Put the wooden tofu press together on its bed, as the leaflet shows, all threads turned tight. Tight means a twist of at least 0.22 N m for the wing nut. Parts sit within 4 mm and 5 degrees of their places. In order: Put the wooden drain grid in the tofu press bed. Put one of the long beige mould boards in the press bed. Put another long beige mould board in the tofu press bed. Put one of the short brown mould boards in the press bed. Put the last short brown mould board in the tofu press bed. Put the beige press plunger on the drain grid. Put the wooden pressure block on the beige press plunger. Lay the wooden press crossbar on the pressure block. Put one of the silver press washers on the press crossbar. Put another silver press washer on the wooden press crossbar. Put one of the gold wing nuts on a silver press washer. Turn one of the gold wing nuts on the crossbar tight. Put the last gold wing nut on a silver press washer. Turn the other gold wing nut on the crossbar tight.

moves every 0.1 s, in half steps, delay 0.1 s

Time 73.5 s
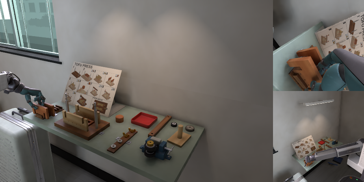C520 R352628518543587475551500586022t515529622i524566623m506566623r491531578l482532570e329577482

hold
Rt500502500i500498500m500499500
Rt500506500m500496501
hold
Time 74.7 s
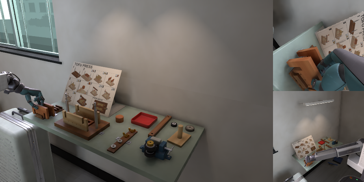C520 R352628518542587475551500586010t515534622i524558622m506560623r491531578l482532570e329577481

Rt502515495i499496499m500491497r500499496l502499496
Ri499495499
Rr500499496l502500496
Rt501513495r500499496l502500496
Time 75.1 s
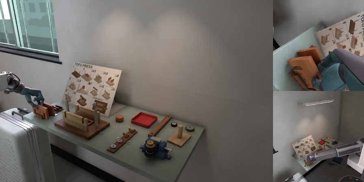C520 R352628518542587475551500586007t515536622i524559622m507558623r491530575l483531566e329577481

Rr500499496
Rr500499496l501499496
R503494500r500499496l500499496
R501468501
R503436500r500499496l500500497
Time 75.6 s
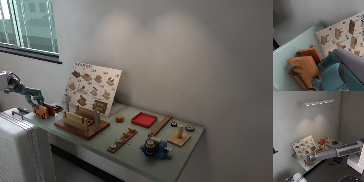C520 R352623518542587475551500586007t515536622i524559622m507558623r492529569l483530559e329574481

R504408499500498500500r500500496
R510388496500496500500
R526384489500488500500m499491496r500500497l501501499
R544390482500478500500
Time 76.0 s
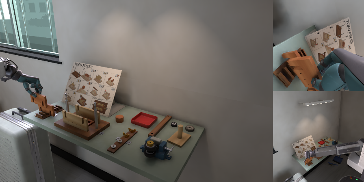C520 R354602517543587477547500588007t515536622i524559622m507558623r492528566l483530557e332555478

R563402473500468500500r500500497
R580416465500460500500
R594434459500452500500
R603448457500446500500
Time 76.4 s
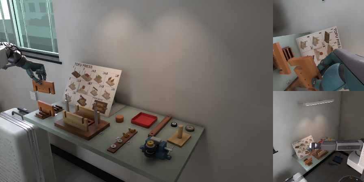C520 R373582509548587493513500599007t515536622i524559622m506558623r492528565l483531556e351539462

R608462454500444500500
R611476451500442500500
R614492451501440499500
R614510451501440499500
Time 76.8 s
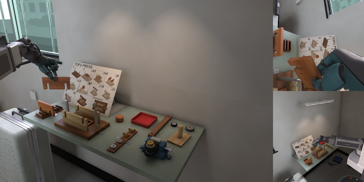C520 R394578500547587513474500597007t515536622i524559622m506558623r492528565l483531556e381535442

R613530453500442500500
R610544455500444500500
R604552458500446500500
R601558458500446500500
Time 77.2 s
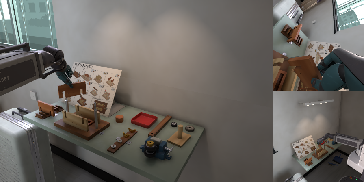C520 R418586490538587532437499577007t515536622i524559622m506558623r492528565l483531556e411542431

R598562461500448500500
R588562465500454500500
R558558477500470500500
R527550491499486499500
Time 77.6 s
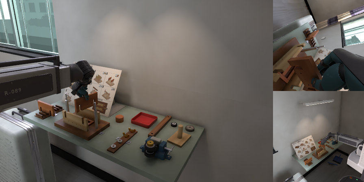C520 R435600483525587543415498553007t515536622i524559622m506558623r492528565l483531556e435553428

R509528497t500512495r500501498
hold
R500500500500500500500
hold
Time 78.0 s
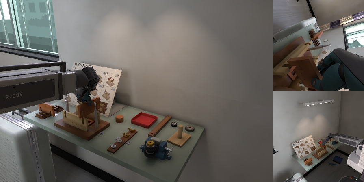C520 R436604483525587543414499551007t515536622i524558622m506558623r492529565l483531556e436556428

hold
Ri499496499l501500503
Rm499493497
hold
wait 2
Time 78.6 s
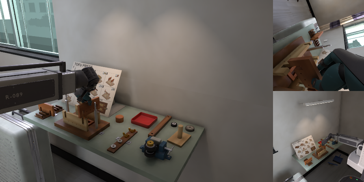C520 R436604483525587543414499551007t515536622i523558622m506558623r492529565l484531557e436556428

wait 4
R503506500500496500500
R501512501499492499500
hold
R501504501
